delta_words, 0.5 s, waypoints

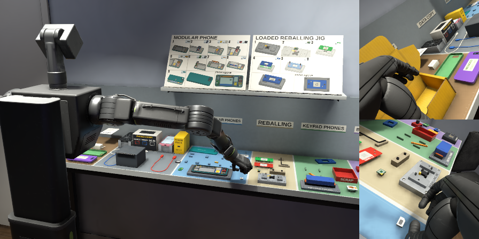R 283 622 1364, 7 93 37, 98 0 -18, 12, tips 14 22 90, 14 55 91, 5 36 63, -8 34 56, -18 33 50. L -754 496 1611, 33 94 6, -71 29 -64, 81, tips 13 10 103, 18 -89 104, 3 -89 105, -11 -90 102, -24 -88 86. Base. Camera 667, 0 26 96, 100 0 0

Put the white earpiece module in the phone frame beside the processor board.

R right 2 down 5 tipaway 0 close 2t500502500i499500500m500500499r500500499l500500500 L right 0
